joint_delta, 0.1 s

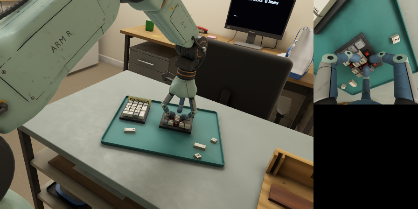R joints 97 53 75 12 54 33, -111 -610 30, -1 1 -100, -73 -69 0, 24, tips 0 -21 132, 16 9 131, -18 12 133. Torso joints 191. Base. Camera -318 62 468, 35 -79 -50, -88 -46 12

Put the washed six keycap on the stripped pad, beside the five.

R501496500499505505507t500495500i504502501m499501500 B500500500
